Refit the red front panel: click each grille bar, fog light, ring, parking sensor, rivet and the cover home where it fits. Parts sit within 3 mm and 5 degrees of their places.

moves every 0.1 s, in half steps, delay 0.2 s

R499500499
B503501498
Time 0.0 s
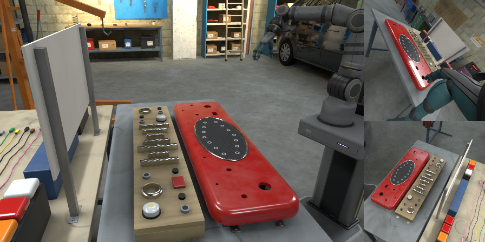C525 R598563566500600500414500448081t513490603i518589604m503590605e679521533

B511503493
B522506485
B534509477
B544512470
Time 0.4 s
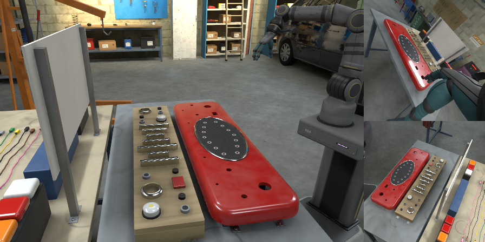C525 R597563565500600500414500450081t513490603i518589604m503590605e679522532

B553515464
B561516459
B567517455
B570517452
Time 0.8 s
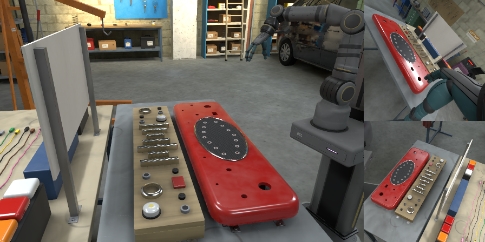C525 R586563559500600500410500457081t513490603i518589604m503590605e667521521

B571518451
B570518452
B567517455
B561516458
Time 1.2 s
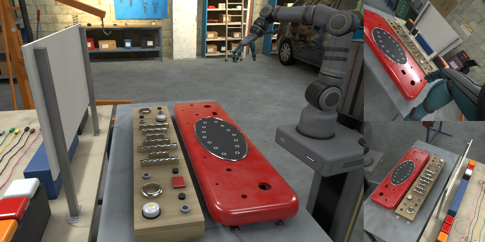C525 R568563551500600500404500471081t513490603i518589604m503590605e640522500

B554514463
B546513468
B536510475
B525507483
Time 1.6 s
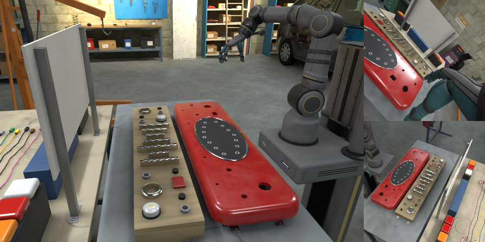C525 R555563547500600500402500481081t513490603i518589604m503590605e621522489

B513503492
hold
hold
hold
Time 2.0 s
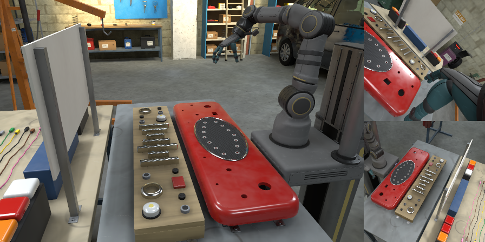C525 R550563546500600500401500484081t513490603i518589604m503590605e615522486

hold
R480504491500506500500t500501500i500499500m500499500
R464508482500514500500t500506501i500494501m500493500
R432516466500524500500t500512501i500489501m500488500
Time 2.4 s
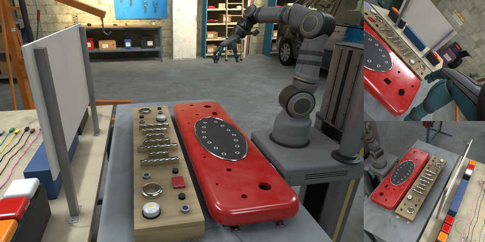C525 R551563547500600500401500484081t513490603i518589604m503590605e615522486

R408522452500534500500t500515501i500486501m500488500
R388526441500540500500t500512500i500488500m500488500
R381528433500546500500t500511500i500489500m500488500
R377530429501548501500t500512500i500490500m500488500
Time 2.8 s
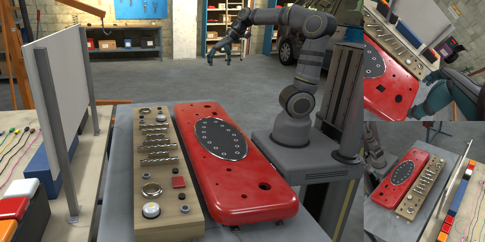C525 R538566540500600500400500500057t513505605i518573606m503575605e616522485

R379530425501548501500t500512500i500489500m500488500
R379532419501548501500t500507500i500495500
R385532414500546503500t501508499i500493499m500497499
R389534407500546503500t500500499i500497500m500498500
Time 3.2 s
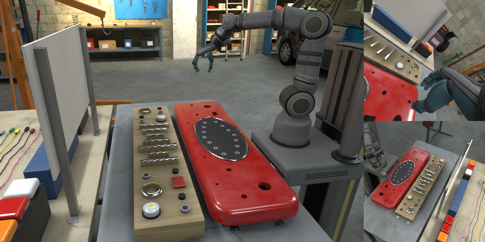C525 R522570531501600500403501523033t513517605i518562606m503562605e612521483

R395534404500546503500t500501500i500498500m500499500
R402534397501548501500t501513497i500491498m500494499
R409534390500548500500t500500501i500498500m500498500
R419534383500548503500t500503500i500496500m500498500
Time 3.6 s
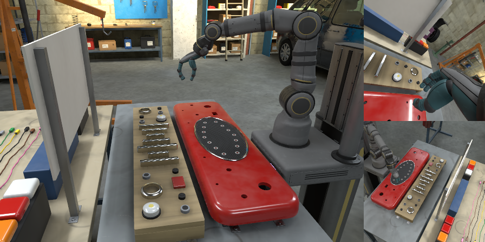C525 R504575516501600500412501547026t513520604i518558605m503559605e604521482

R428534378500548503500t499496501i500503501m500501501
R439534373500548503500
R448532370501548501500i500503500
R458532366500548500500
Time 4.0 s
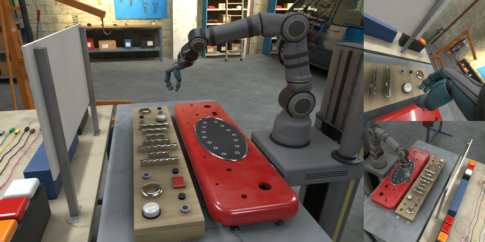C525 R490581495501600500429500571021t513523604i518556605m503557605e588523478

R465532365500548500500
R474532362499548501500
R481532361500548503500
R486534361501548501500
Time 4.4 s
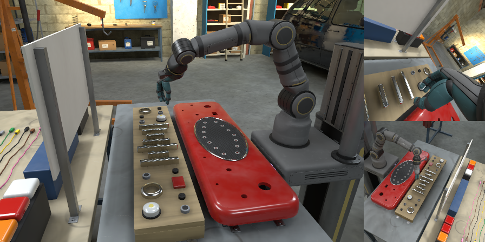C525 R484586474501600500450500587022t513522604i518557605m503557606e575529471

R491538363500546500500
R492548367500542500500
R496560377500534500500
R498572400500522500500
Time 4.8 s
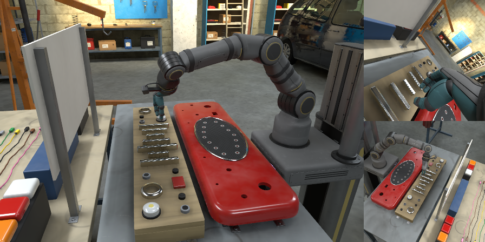C525 R482591454500600500471500596023t513522604i518557605m503557606e566537462

R499576426
R501566458
R500550480
R500530494
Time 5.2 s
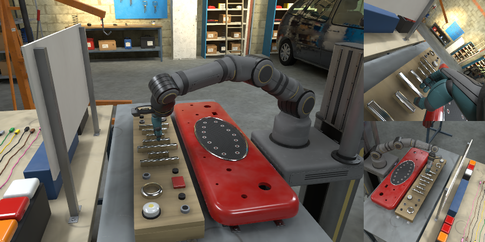C525 R481604437500600501484499599023t513522604i518557605m503557606e557553450

hold
hold
hold
hold
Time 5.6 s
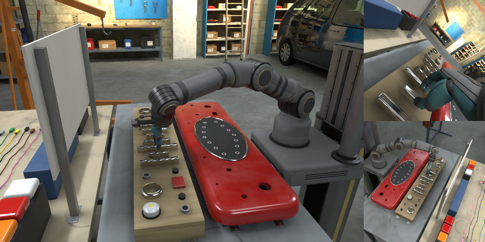C525 R481608436500600500484500599023t513522604i518557605m503557606e556554450

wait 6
R498510504
R498520504
R498534504
R500540503
R500538503
